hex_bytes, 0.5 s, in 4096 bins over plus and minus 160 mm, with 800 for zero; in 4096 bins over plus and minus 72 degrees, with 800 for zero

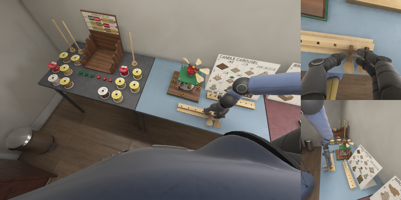R 446 865 357, 8 99 8, 97 -6 -22, 29, tips 0 -27 177, 15 25 178, -15 25 178. Base. Camera 930, 0 88 48, 100 1 0

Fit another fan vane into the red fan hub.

7F48088937F48027F0D5D80082E8008007CC8018007D1801800800800
